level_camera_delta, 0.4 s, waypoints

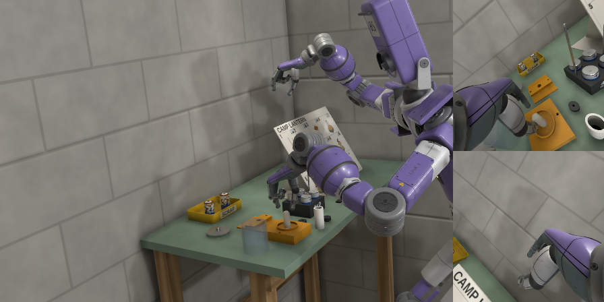R 181 262 1987, -32 94 12, -88 -34 33, 28, tips 16 17 124, 15 77 126, 6 44 74, -10 40 66. L 118 542 1510, 0 100 0, 80 0 -60, 20, tips 15 -23 124, 15 -72 126, 6 -43 74, -10 -41 66. Base. Camera 643, -2 23 97, 99 11 0

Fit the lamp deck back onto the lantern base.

R500500500500500500499t500500500i500500500m500500500r500500500 L502525500500501500491t500493499i500508498m500500499r500500499 B500500500
